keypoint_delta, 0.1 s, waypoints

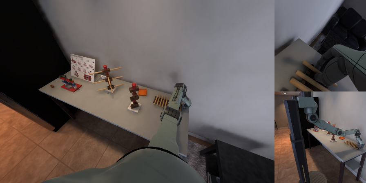R 449 771 544, -13 99 6, 91 14 -39, 7, tips 19 40 149, 31 66 149, 8 66 150, -14 48 76. Base. Head 23 46. Camera 798, 0 72 70, 100 0 0

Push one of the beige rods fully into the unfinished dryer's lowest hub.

R496483501509502497496499503t501513496i499494499m500494497r500501496 B500499500 E502502
